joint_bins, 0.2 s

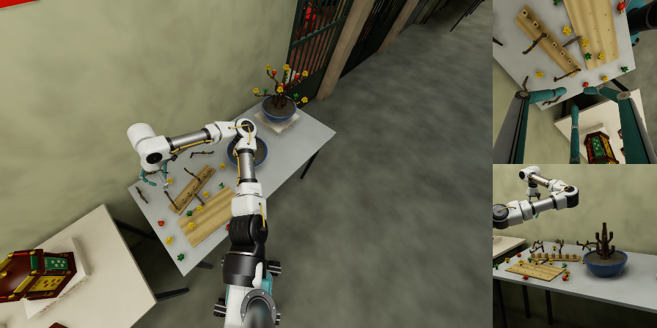R joints 142 82 -114 123 108 -96 -40, 462 -390 310, 15 12 -98, 11 98 14, 40, tips 0 -26 200, 23 14 200, -23 13 200. Torso joints 323. Base. Head -83 58. Camera 33 -78 1054, 6 -53 -85, -99 -12 0

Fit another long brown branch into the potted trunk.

121 145 126 126 110 131 140 59 128 128 128 128 128 128 128 128 128 128 128 128 128 128 128
